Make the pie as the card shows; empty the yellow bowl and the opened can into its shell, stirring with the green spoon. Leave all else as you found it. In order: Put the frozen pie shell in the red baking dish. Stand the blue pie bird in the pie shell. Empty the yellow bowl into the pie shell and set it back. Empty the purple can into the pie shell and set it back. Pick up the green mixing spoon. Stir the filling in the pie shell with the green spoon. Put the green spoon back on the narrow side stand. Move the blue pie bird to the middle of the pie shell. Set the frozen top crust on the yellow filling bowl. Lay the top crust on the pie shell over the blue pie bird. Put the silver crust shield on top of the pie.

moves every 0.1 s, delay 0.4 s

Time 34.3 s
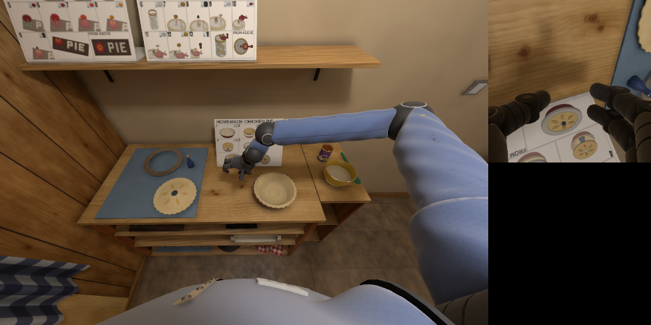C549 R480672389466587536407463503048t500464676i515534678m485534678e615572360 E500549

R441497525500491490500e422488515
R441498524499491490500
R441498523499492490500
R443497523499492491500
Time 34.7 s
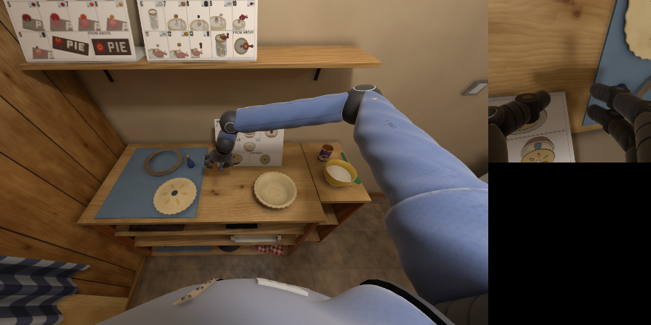C549 R456673399476592531403478491048t500464676i515534678m485534678e582566371 E500549

R445498522499491492500e422493495
R449498521499492492500e424492491
R460498516500494494500
R474498509500496496500
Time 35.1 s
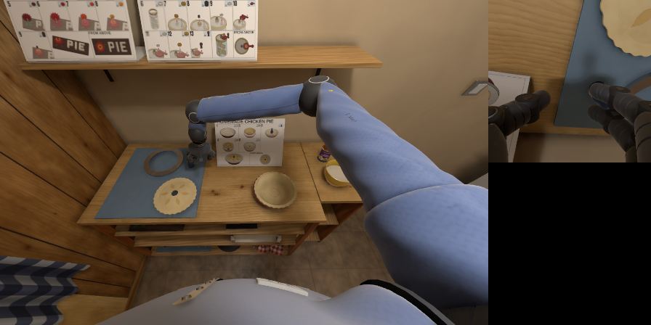C549 R432672409485595526403491479048t500464676i515534678m485534678e549562373 E500549

R489497505
hold
hold
hold
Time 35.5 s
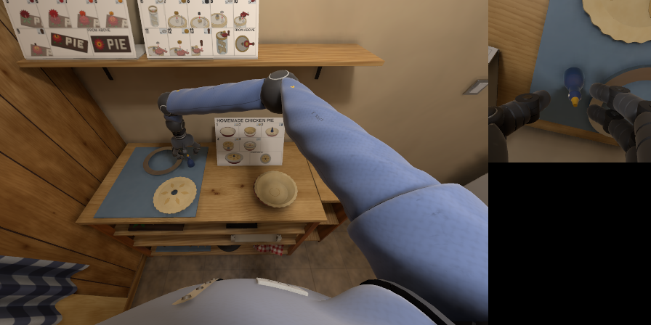C549 R416670417492597523405500469048t500464676i515534678m485534678e524558370 E500549

hold
hold
R500499499
R501500499
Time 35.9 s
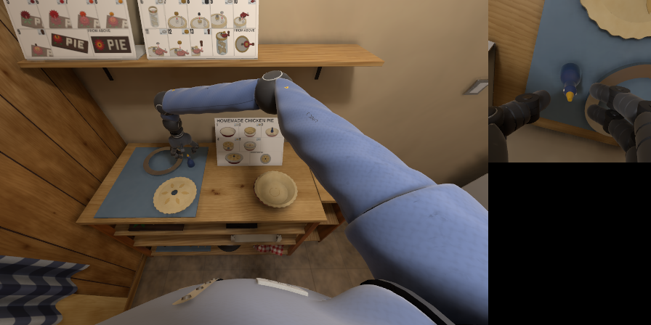C549 R415671417492597524405500469048t500464676i515534678m485534678e522558369 E500549

hold
hold
hold
R499504502
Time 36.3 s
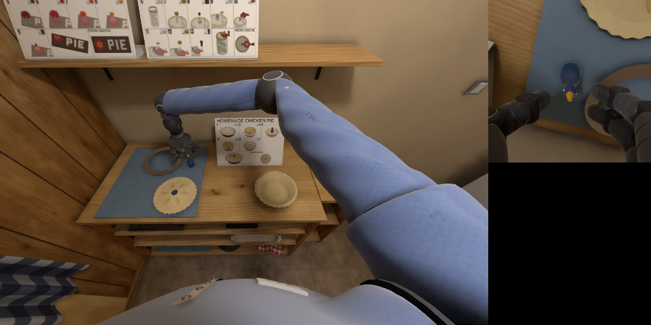C549 R415671417492597524405500469048t500464676i515534678m485534678e523558369 E500549

R499511505t500504500i500496500m500496500
R499519507t500502500i500499500m500499500
R499523509t500505499i500496499m500496499e488514496
R498525508t500501500i500500501m500499500
R498522505t500503500i500498500m500498500
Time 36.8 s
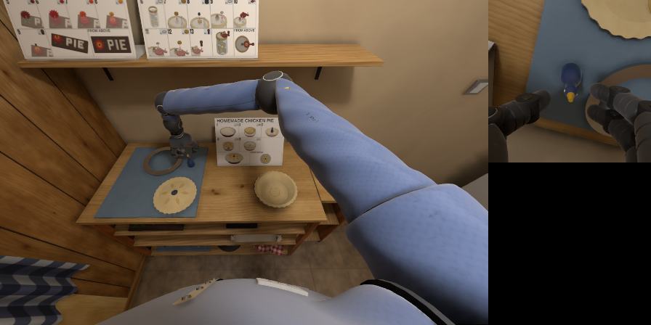C549 R415672418492597524405500469048t500464676i515534678m485534678e522560369 E500549

R499517502t500501501
R499510501t500502500
R500504501t500499500
Rt500499500i500499500
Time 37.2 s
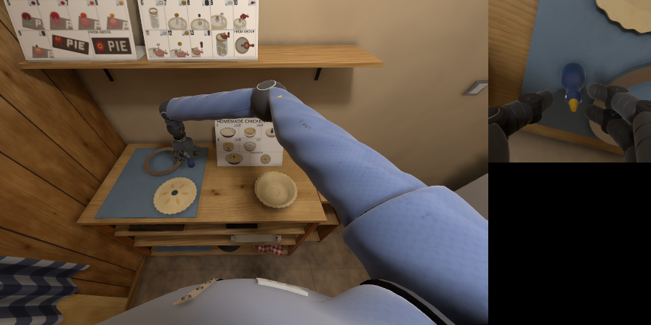C549 R415684422492597523405500469041t500468676i515532678m485531677e518567367 E500549

R500499499t500499500
hold
Rt500504500i500497500m500497500
Ri500496500m500496500
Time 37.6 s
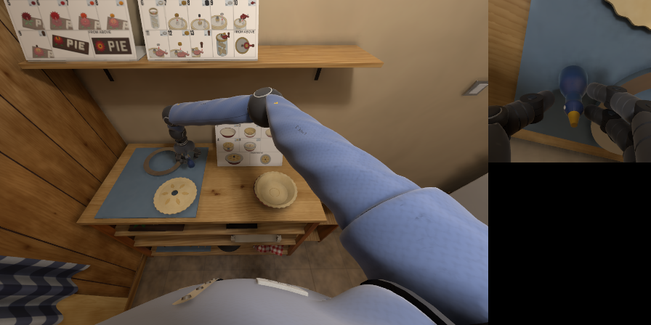C549 R414688423492597524405500469039t500469676i515531678m485530678e517569367 E500549

Rt500505500i500496500
Rt500505500i500496500m500496500
Rt500504500i500496500m500496500
Rt500504500i500496500m500496500
Rt500504500i500496500m500496500
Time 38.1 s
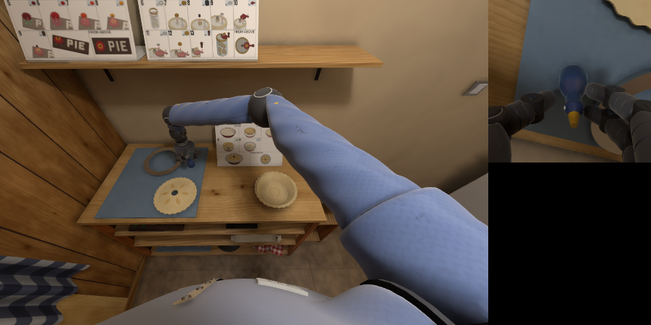C549 R414688423492597524405500469033t500472676i515527678m485528678e517569367 E500549

Rt500504500i500496500m500496500
Rt500504500i500496500m500496500
Rt500504500i500496500m500496500
Rt500504500i500501500m500496500
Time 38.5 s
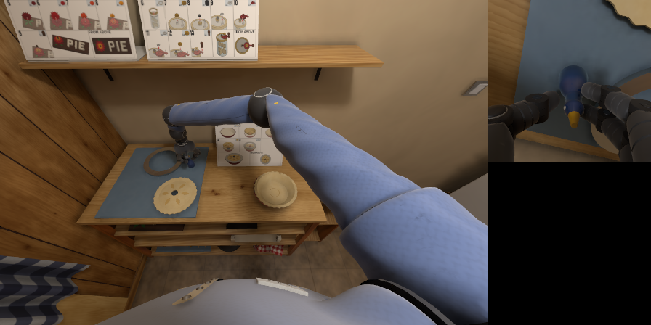C549 R414688423492597524405500469024t500476676i515523678m485524678e517569367 E500549

Rt500504500m500496500
Rt500501500i500499500m500501500
Rt500503498i500496499m500498499
Rt500506497i500493498m500495498
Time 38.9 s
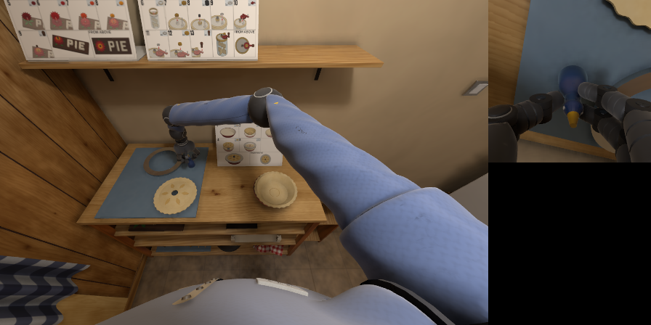C549 R414688423492597524405500469014t500482677i515519678m485518678e517569367 E500549

Rt500507497i500493498m500493498
Rt500505498i500494498m500495498
hold
Rm500497499
hold
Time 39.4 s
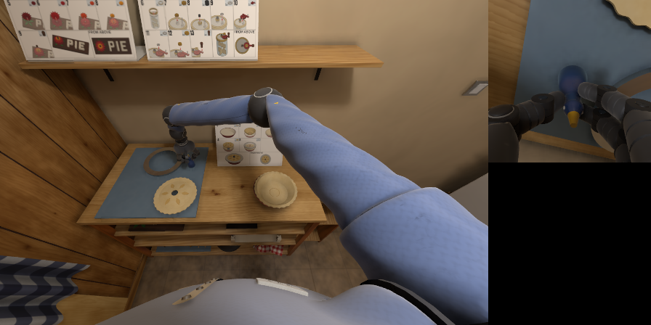C549 R414688423492597524405500469013t500484676i515519678m485518678e517569367 E500549

hold
R500493499
R501487499
R506477497
R514469493
R527464488t500506498m500495498
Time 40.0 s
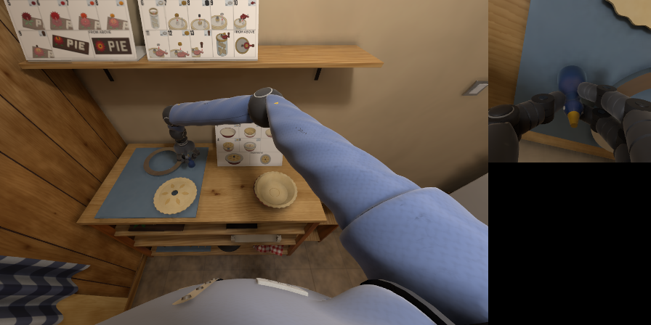C549 R414687423492597524405500469012t500484676i515518677m485518678e518568367 E500549

R538464484t500507498i500495499m500494498e544477511
R548467481t500508497i500494498e552476511
R552473479
R556483476m500493498
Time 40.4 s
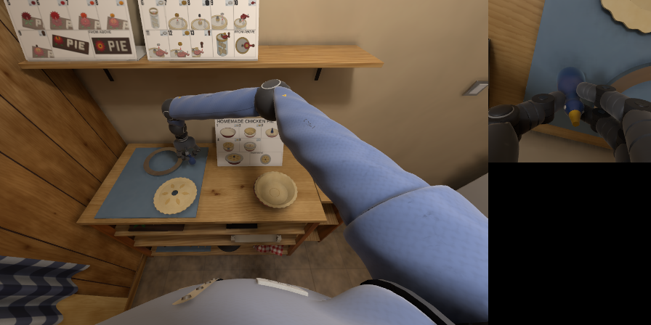C549 R420676420492597524405500469011t500484676i515518677m485518678e527561370 E500549

R558488476i500493498
R560497475e560495500
R561500475
R560500475
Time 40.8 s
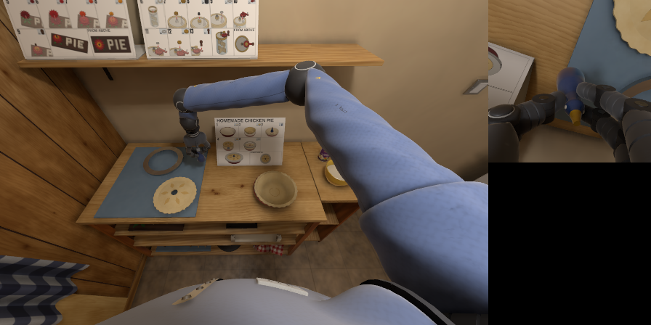C549 R441664412491596525405500469011t500484676i515518678m485518678e551551374 E500549

R560501474
R560499475e559497489
R560500474
R560499475
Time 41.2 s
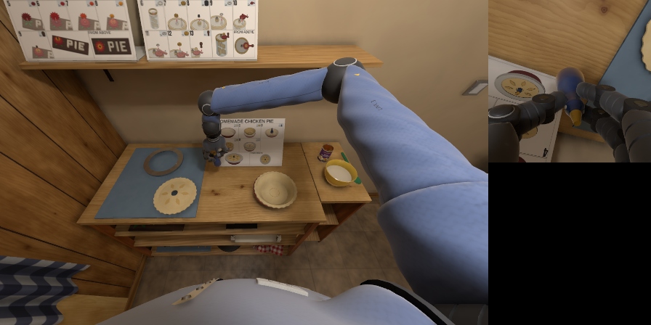C549 R466664402491597525405499469011t500484676i515518678m485517678e577551373 E500549

R560501474
R559500475e558497477
R560501475
R559503475499500499500
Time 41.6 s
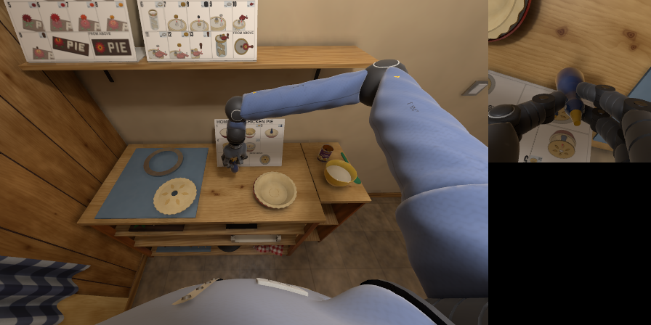C549 R492665392491597525405499469011t500484676i515518678m485517678e602551367 E500549

R558508475
R554512477e553507465
R549514479
R537512483
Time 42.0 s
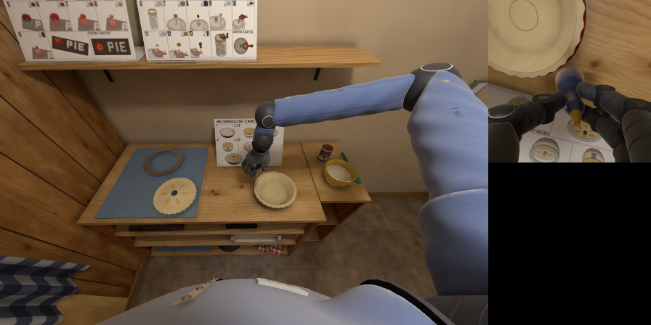C549 R518665382492597524405500469011t500484676i515518678m485517678e627550356 E500549

R524508488
R511503494
hold
hold
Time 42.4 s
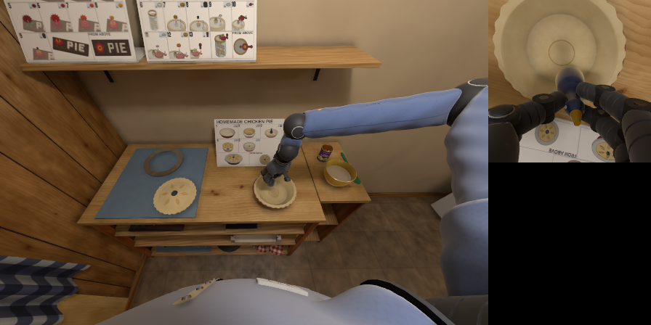C549 R538672373492597524405500469011t500484676i515518678m485517678e646554342 E500549

hold
hold
R499498499
hold
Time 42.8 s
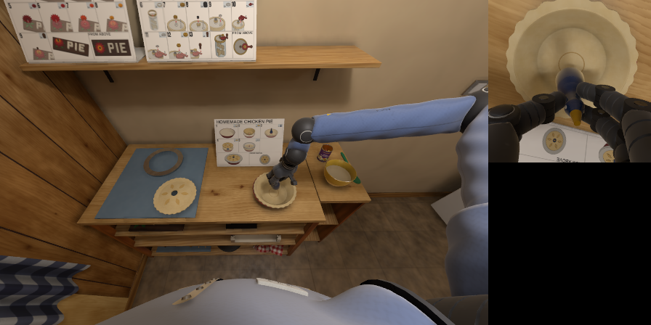C549 R541673372492597524405500469011t500484676i515518678m485517678e649555340 E500549

R498497499t500507498m500492497
hold
R498498499
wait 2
R499503499
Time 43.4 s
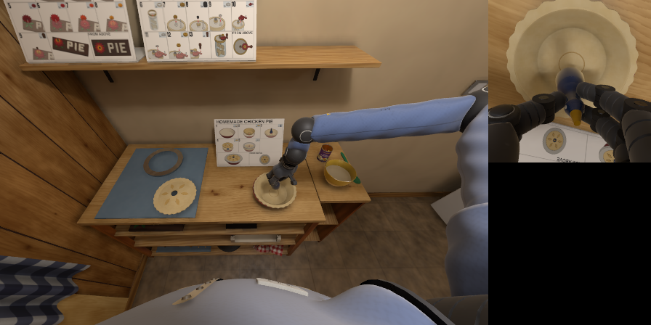C549 R541672372492597524405500469011t500484676i515517678m485517678e649555340 E500549

R499509500
R499517500
R499522500e501515498
R499524500e499514499
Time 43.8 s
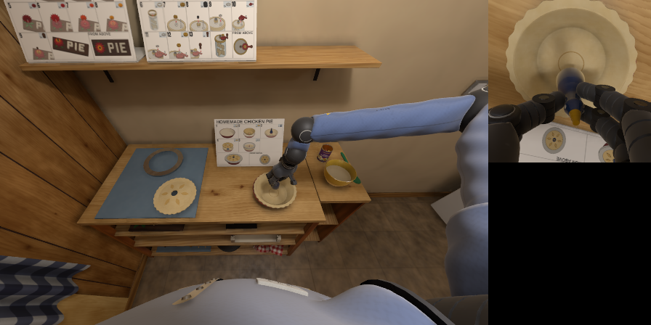C549 R541673372492597524405500469011t500484676i515517678m485517678e649555340 E500549

R499520500
R499515499
R500511499
R499506499
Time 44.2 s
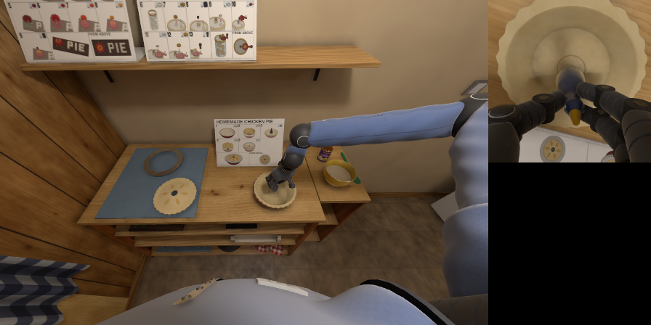C549 R541682373493597523405500469011t500484676i515517678m485517678e647560341 E500549

R499503499
R499501499
hold
hold
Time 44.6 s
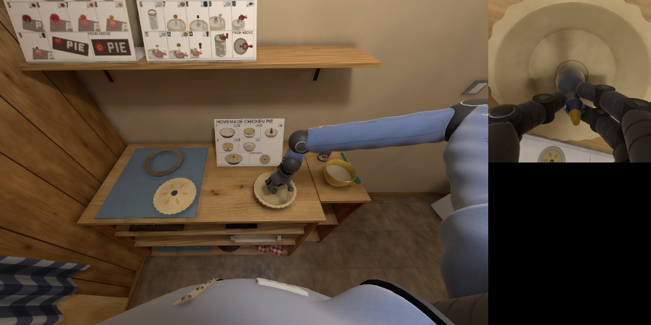C549 R541688373492597524405500469011t500484676i515517678m485517678e647564340 E500549

R499499499
hold
hold
hold
R499498499
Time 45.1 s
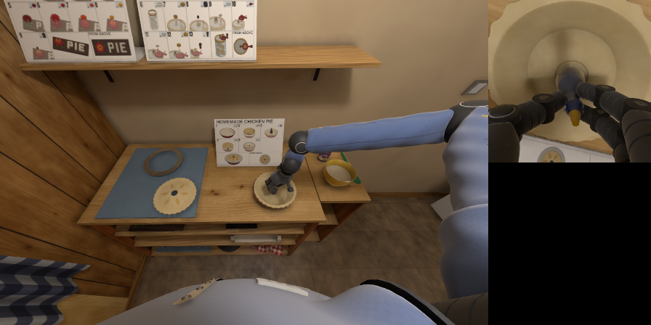C549 R541688373492597523405500469011t500484676i515517678m485517678e647564340 E500549

hold
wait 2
R499499499t500505498i500496498m500495498
Rt500502500i500499500m500499500
Rt500499500i500501500m500501500
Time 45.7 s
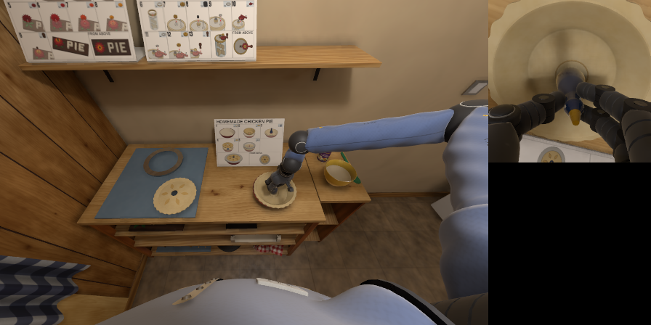C549 R541688373492597524405500469011t500484676i515517678m485517678e647564340 E500549

Rt500498500i500502500m500502500
Rt500496500i500504500m500503500
Rt500495500i500505500m500505500
Rt500486500i500513500m500513500
Rt500484500i500514500m500514500
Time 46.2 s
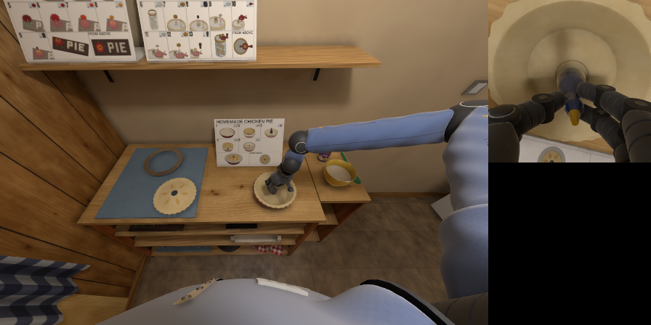C549 R541688373492597524405500469014t500482677i515519678m485518678e647564340 E500549

Rt500488500i500510500
Ri500505500
hold
hold
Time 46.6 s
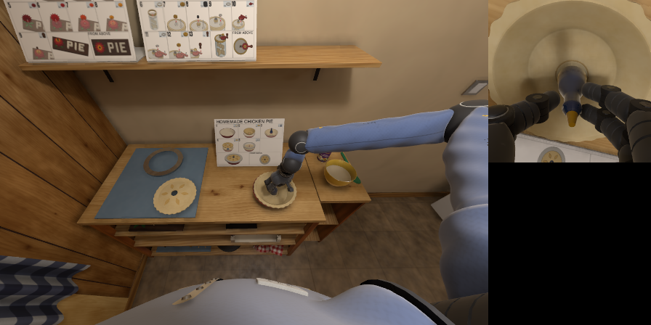C549 R541688373492597524405500469037t500470677i515530678m485529678e647564340 E500549

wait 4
R499498499t500495500i500505500m500505500
R499494498t500488500i500512500m500512500
R499488498
R499475499
R498463499
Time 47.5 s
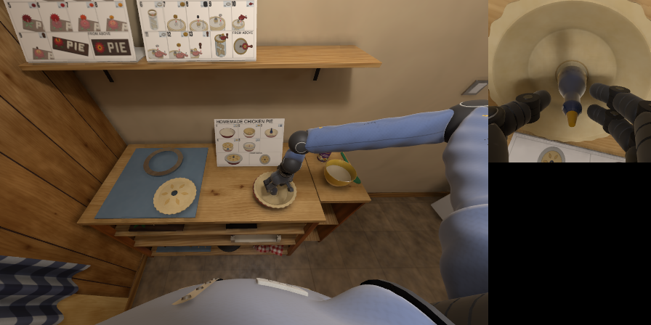C549 R541688373492597524405500469049t500464677i515535678m485535678e647564340 E500549

R498457499e504474498
R498459499t500499500e504473499
R498463500
R499470499
